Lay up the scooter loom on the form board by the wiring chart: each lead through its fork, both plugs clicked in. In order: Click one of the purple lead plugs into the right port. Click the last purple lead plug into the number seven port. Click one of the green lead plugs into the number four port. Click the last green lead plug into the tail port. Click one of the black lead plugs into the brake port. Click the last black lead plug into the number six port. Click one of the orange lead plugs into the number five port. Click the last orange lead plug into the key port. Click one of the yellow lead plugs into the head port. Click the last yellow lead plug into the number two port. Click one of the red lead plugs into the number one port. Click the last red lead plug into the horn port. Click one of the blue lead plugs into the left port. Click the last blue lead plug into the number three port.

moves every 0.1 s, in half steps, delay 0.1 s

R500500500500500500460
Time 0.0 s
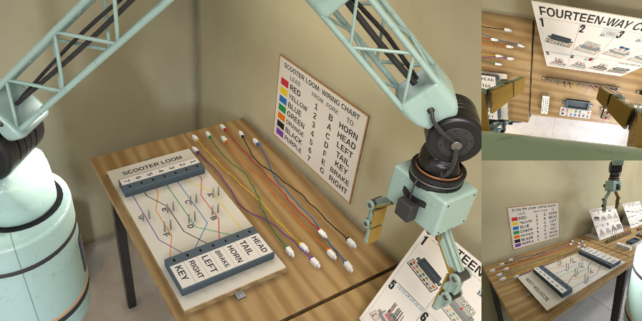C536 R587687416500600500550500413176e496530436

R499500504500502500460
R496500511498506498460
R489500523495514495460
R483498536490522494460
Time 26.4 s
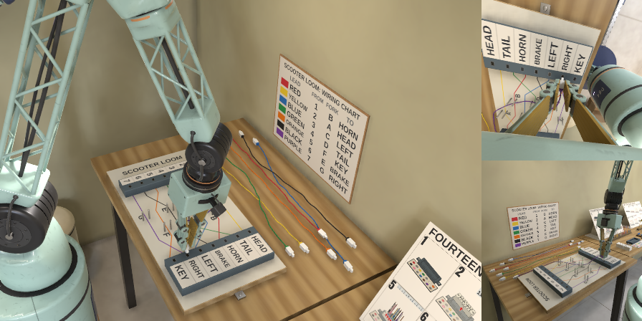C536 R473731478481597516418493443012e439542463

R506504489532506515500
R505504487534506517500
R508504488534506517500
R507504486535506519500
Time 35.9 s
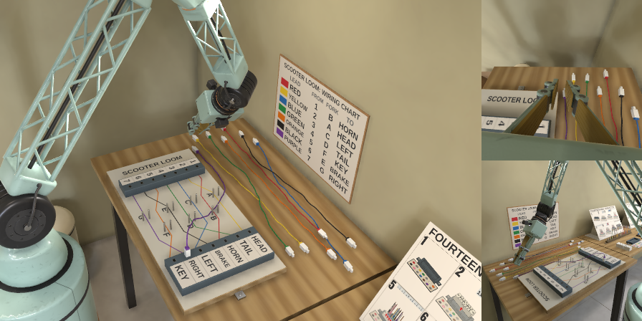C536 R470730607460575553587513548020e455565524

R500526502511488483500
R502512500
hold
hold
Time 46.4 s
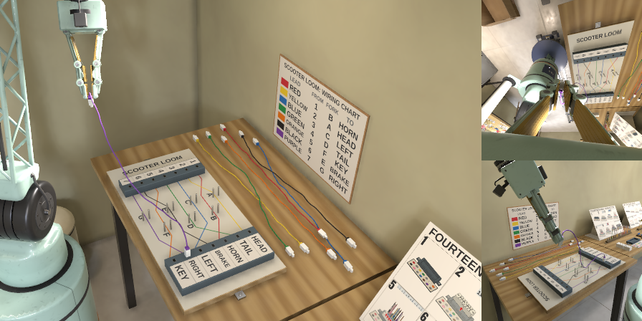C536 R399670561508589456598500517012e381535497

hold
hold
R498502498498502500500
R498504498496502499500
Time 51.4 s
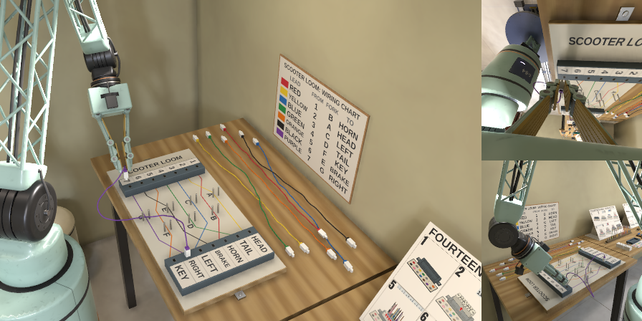C536 R418730553526577442592499540012e389558551

R507512492496488499500
R507510492498492498500
hold
R502502498
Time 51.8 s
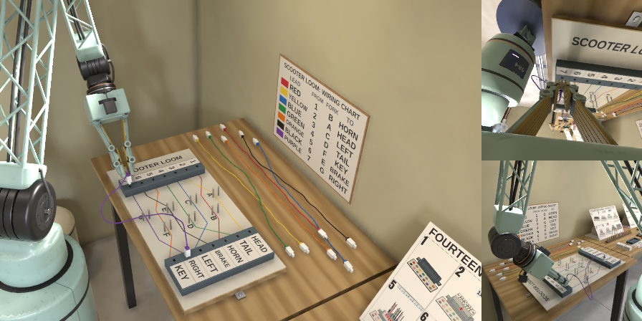C536 R420733551533574442587500549012e387561555

hold
R500500500
hold
hold
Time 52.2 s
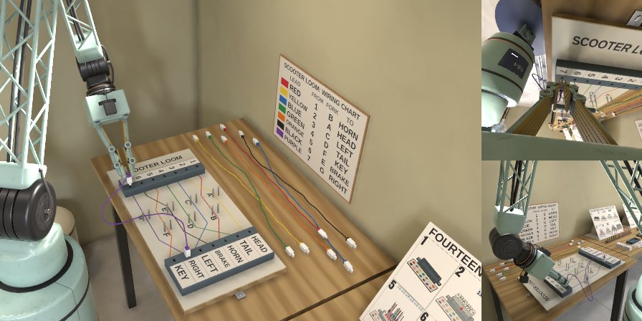C536 R420733551533574442587499549012e387561555

R500506500498500500500
R498512500
R500514500
R500514500
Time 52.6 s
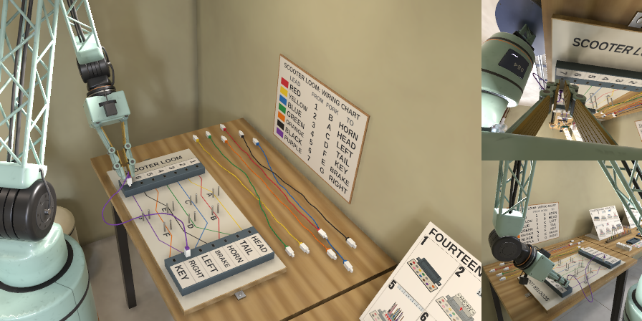C536 R420735551533574441587500549012e387562557

R500514500
R498516500
R500518500
R500518500
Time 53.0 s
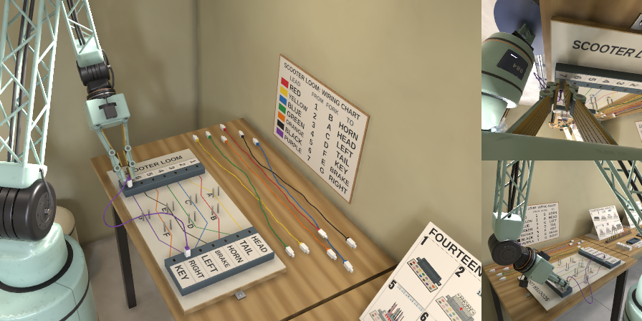C536 R420737551534573441587500550012e387564560

hold
hold
hold
R500506498
R500502498
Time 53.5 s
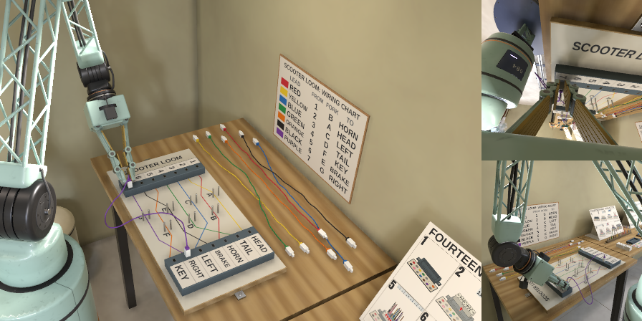C536 R420737551534573441587500549012e387565561

R500498500
R500496500
hold
hold
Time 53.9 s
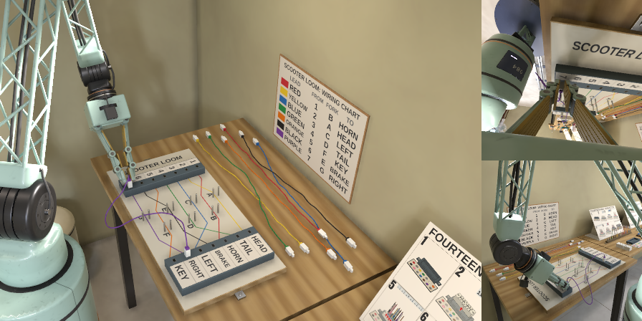C536 R420737551533574442587500549012e388564560

R500498500498498498512
hold
hold
hold
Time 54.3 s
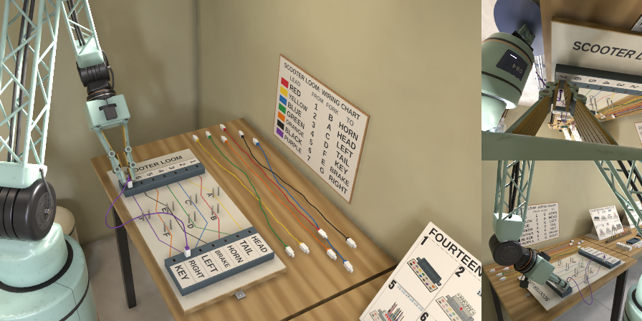C536 R420737551534574441587500550020e387564560

hold
hold
R497494503
R494486510
R491470516
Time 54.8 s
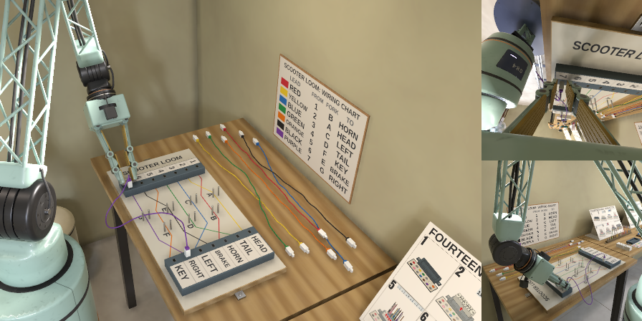C536 R420737551534573441587500550024e387564560

R488454521
R488450519502502502500
R492462512505502503500
R499466504509500504500
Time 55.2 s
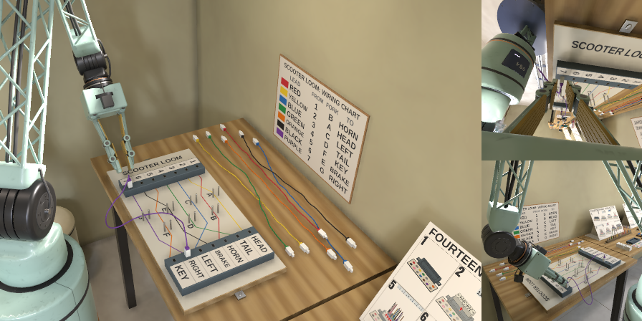C536 R417728555534574442587500550024e385559553

R502462502511500506500
R507450505518502506500
R514440515524502509500
R524438527529502512500
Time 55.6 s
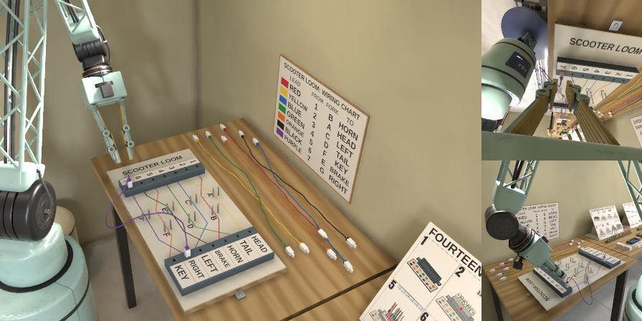C536 R418720556530581449587498549024e385550538

R544454550532502514500
R558476569532502514500
R567494580532502514500
R569504583531502512500
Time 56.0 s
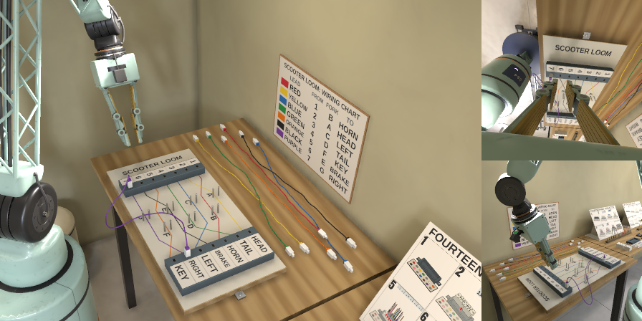C536 R426710566521592468588497547024e390542518

R572508585531500512500
R570508585533500509500
R572510586533502509500
R570510585533502511500
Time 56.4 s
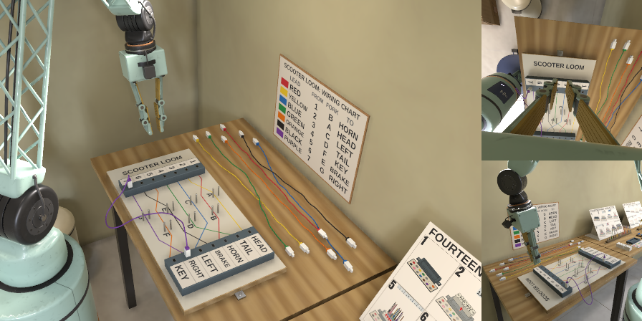C536 R440711583510599488589496545024e400543518

R572510586533500511500
R572508585535502511500
R572510586536502513500
R572512585536502513500
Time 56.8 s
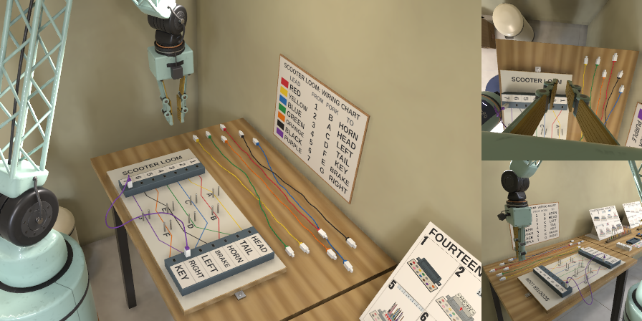C536 R455712602500600508590496543024e411546521

R570516587536502513500
R567522581536502515500
R558532569534502515500
R548542561534502515503
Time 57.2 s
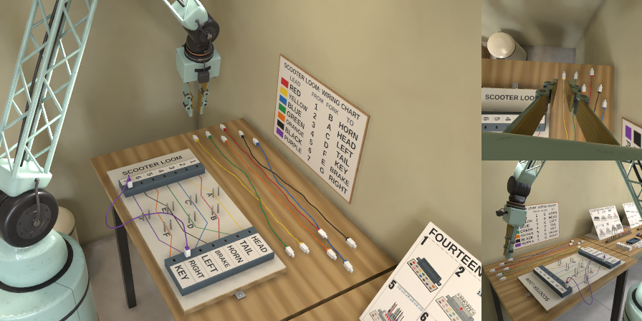C536 R469715619490595529591497541024e426553527

R535554548534504515500
R528562535534504513500
R520566524531504512500
R512564516527502510500
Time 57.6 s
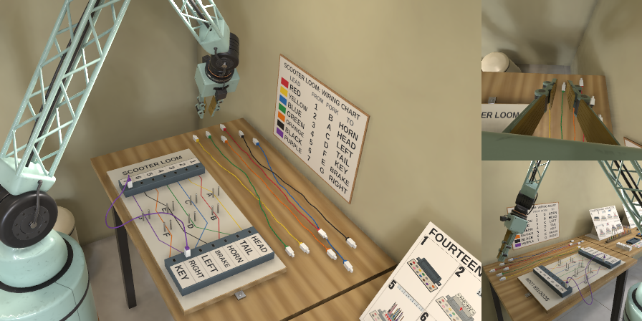C536 R478725629480585548592499539027e443563533

R506554507521502510500
R501538504514502507500
R498522500
hold
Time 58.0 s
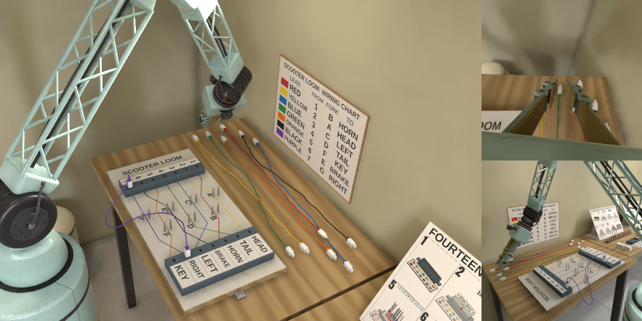C536 R480736632476576560592500538027e455572537

hold
R500500500
hold
R500504500502500502500
R500510500505498503500
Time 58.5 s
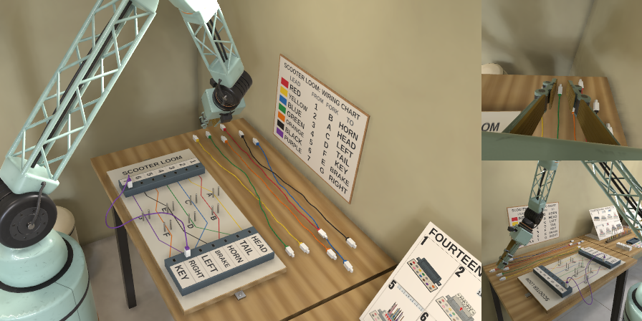C536 R480737631476576561593500538027e455573537

R500520502509498504500
R498528502513496505500
R500530500514496507500
R502522500511498506500
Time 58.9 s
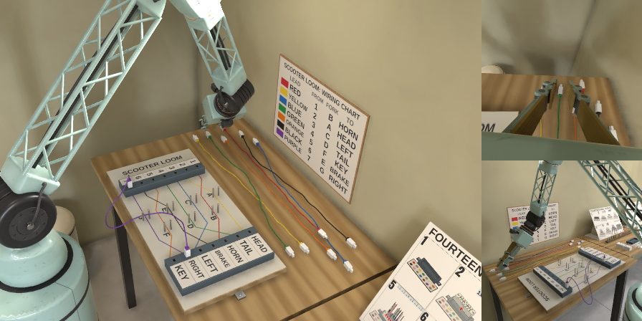C536 R479741632473572564592500539027e460577539

R500520498509498504500
R498524500
R500526500
R500520500
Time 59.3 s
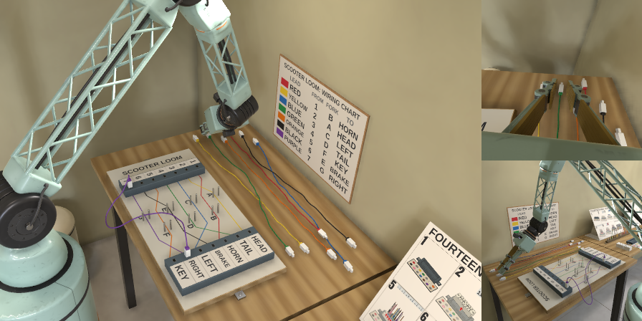C536 R480746632469567568591500541027e467583541

R502512498
hold
hold
R500500500500502500473
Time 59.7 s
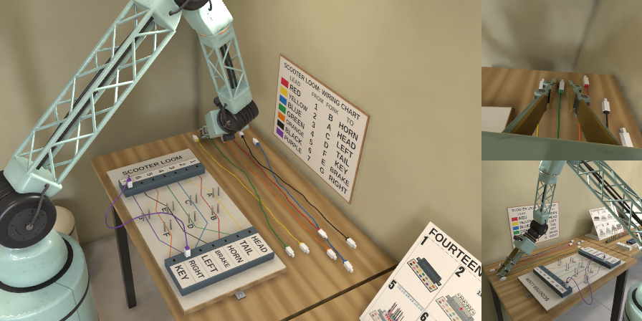C536 R480749631469566568591500541027e468585542

hold
hold
hold
hold
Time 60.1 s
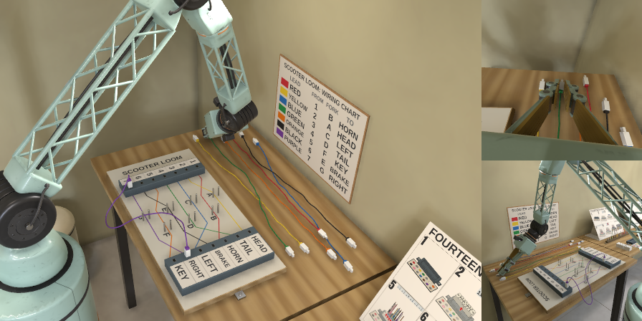C536 R480749631470566568592500540012e468585542

R500494500498498498500
R502486498493498495500
R504470489486500493500
R506452480479500488500
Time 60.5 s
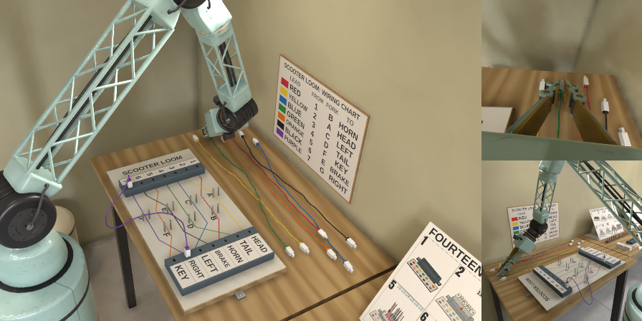C536 R480747631470568567591500541012e467583541

R505442466472500484500
R507444456465498481500
R509448447465498481500
R510454444467498483500
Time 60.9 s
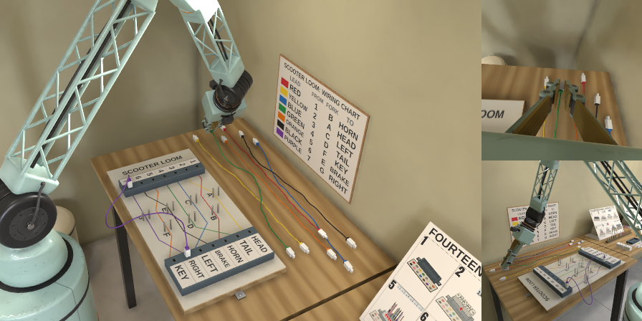C536 R481737625477581555591498541012e453569534

R508458443468498485500
R508462443468500485500
R508462443468500485500
R504464442466498483500
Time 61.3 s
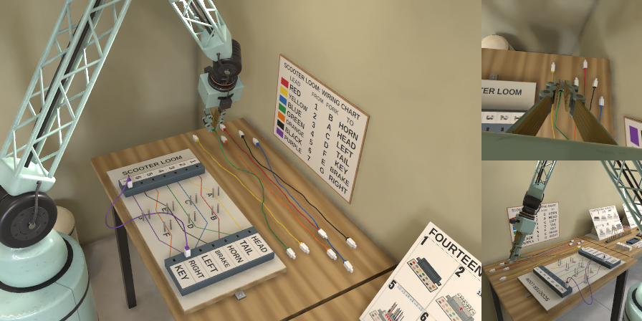C536 R483728613487592537591496542012e441559527

R497466441464498483500
R489470441463498481500
R481474443461498482500
R471480445461498482500
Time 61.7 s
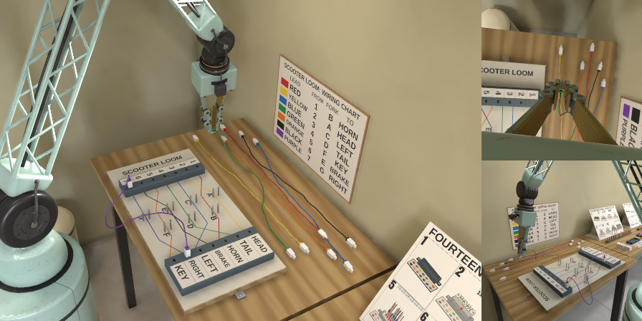C536 R483720600498599516590495544012e430553524

R462486447459498482500
R452492449459498482500
R443500453459500482500
R433506455459500482500
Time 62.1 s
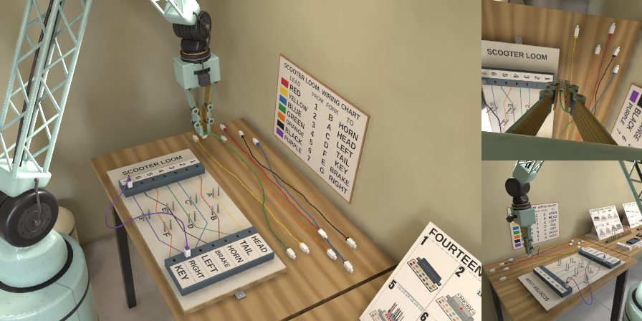C536 R475717589510599492588495547012e419550526

R427508459460498484500
R425512459460498484500
R425512459462500486500
R433510466462500486500
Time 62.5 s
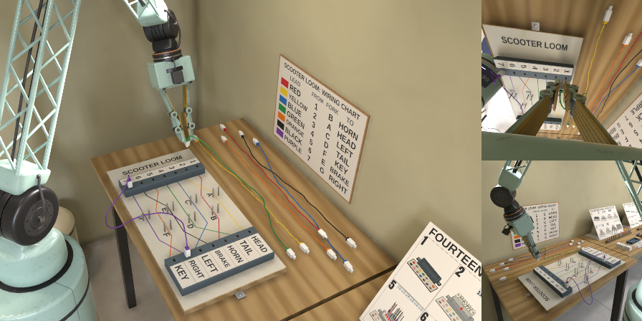C536 R461718580523592467587496549012e410553536

R446510469465502489500
R460510478469502490500
R474510483476502493500
R476518485483502496500
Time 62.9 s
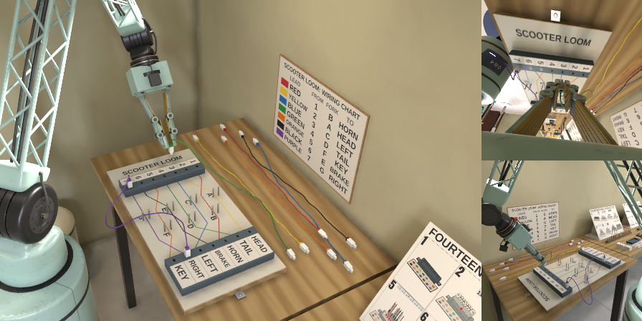C536 R449720573532579448587498550012e403559549

R471536480
R474550475498500500500
R488554474
R501544477
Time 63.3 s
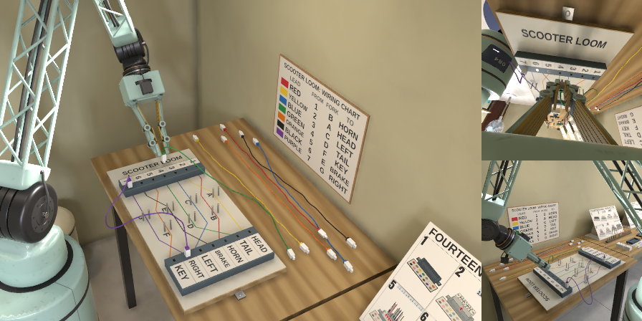C536 R444727569534574441587500550012e401564558

R506524480
R505508487
hold
R502500498
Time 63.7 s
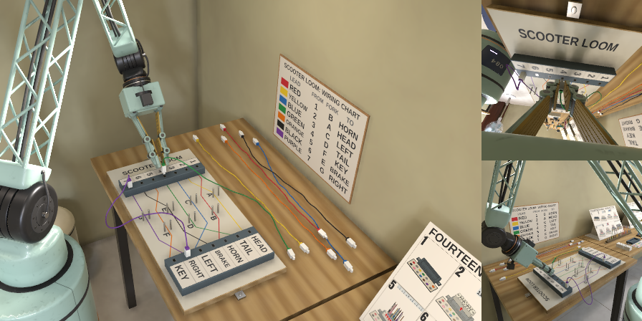C536 R444733565533574442587501549012e403566560

hold
hold
R500506500
R500512500500500498500
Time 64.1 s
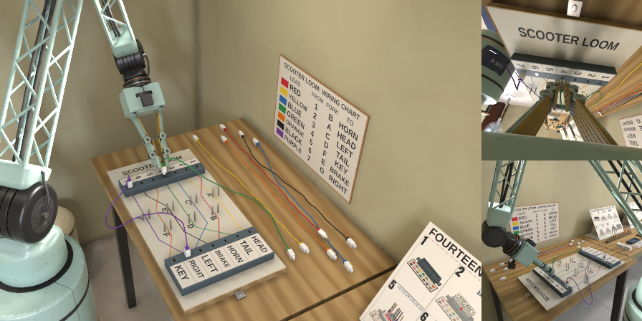C536 R445733565533575442587500549012e403566560

R500514500
R500514500
R500514500
R500516500
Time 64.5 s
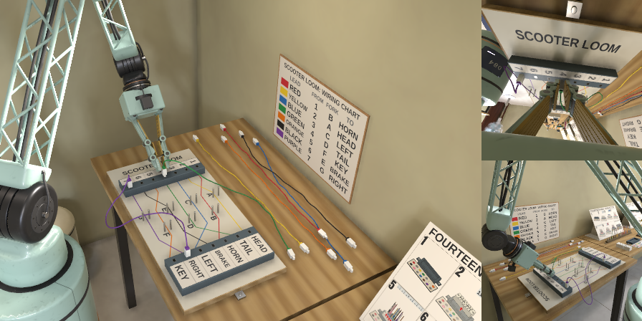C536 R445736565534574442587500549012e403568562

R500518500
R500518500
hold
hold
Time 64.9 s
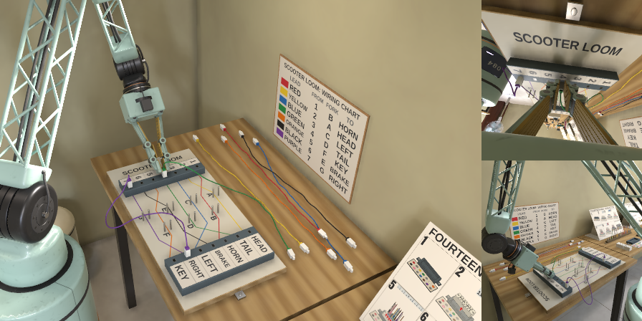C536 R445738565534573441587500549012e403570565

hold
R500512500
R500514500
hold
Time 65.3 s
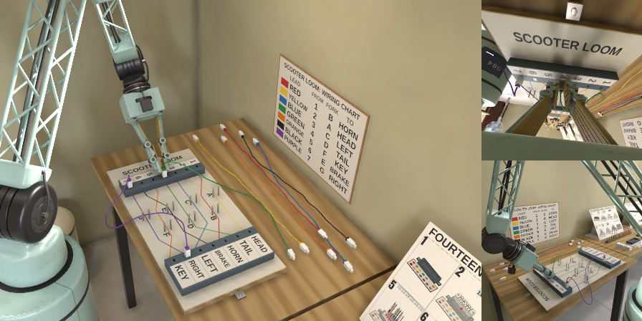C536 R445738565534573441587500549012e403570565

hold
R502508500
R502504500
R502500500
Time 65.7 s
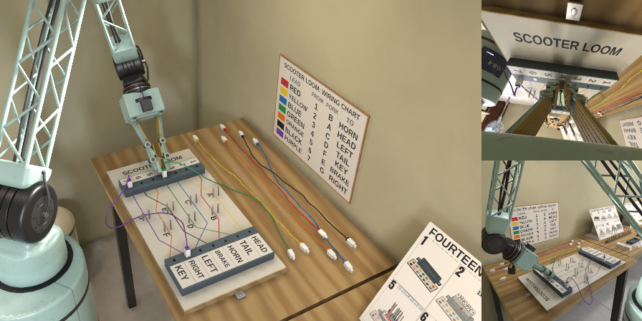C536 R445738565534573441587500549012e403570565

R500498500
hold
hold
R500498500500500500512
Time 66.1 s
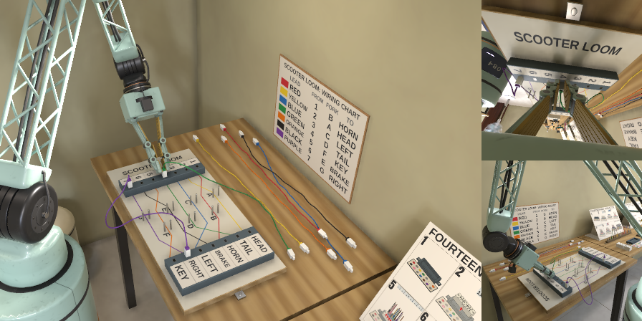C536 R445737565533574442587500549012e403569563

hold
hold
hold
R499496504
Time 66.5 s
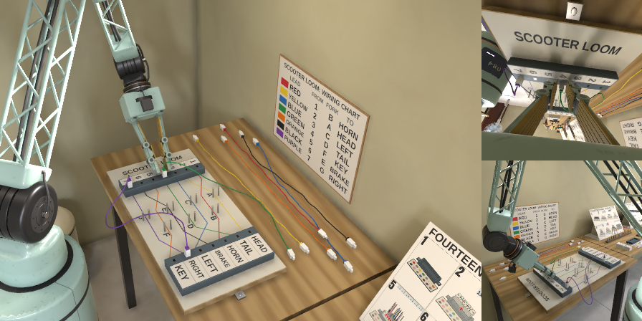C536 R445737565533574442587500549024e403568563

R494484511
R490468519
R486452521
R489448517501504496500
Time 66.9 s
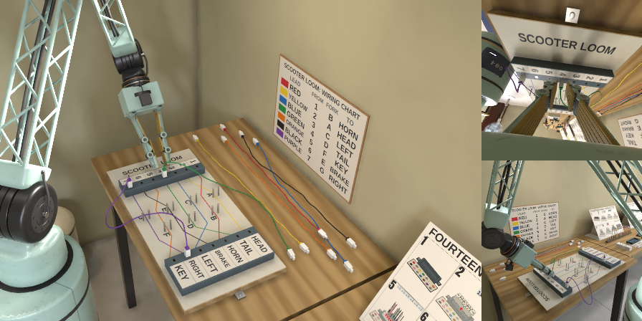C536 R443732568533575442587500550024e402567561

R494456510504514491500
R500458502507524484500
R505446497509532477500
R519434484516540470500
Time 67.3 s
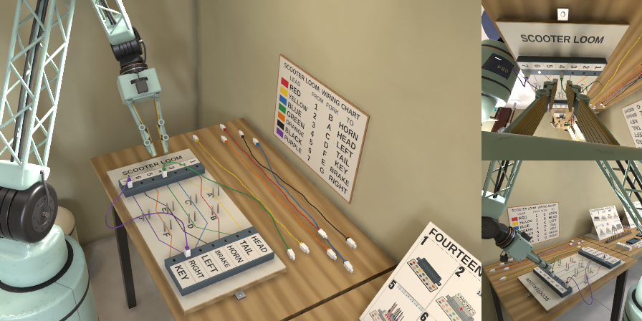C536 R442722569533574442592490539024e399562555

R540432469520550463500
R561446452522556458500
R579474440520556459500
R589496431518554461500
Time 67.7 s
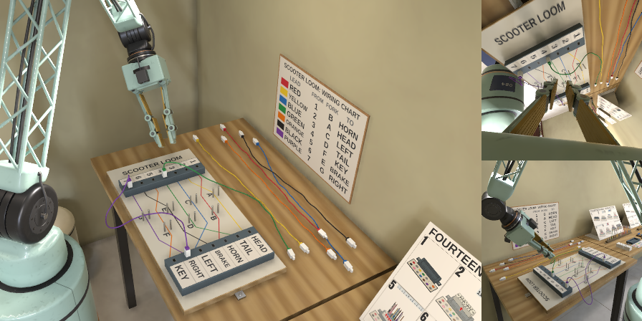C536 R452710562531575442592462500024e402554542

R593504428516550462500
R593506428516548462500
R593506430516548460500
R593506428516548460500
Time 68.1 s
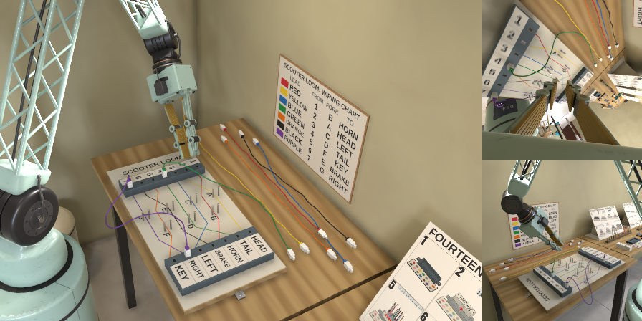C536 R471711547528576441572443461024e413553535

R591506431516546460500
R591506431516546460500
R591508431516546460500
R591508429516546460500
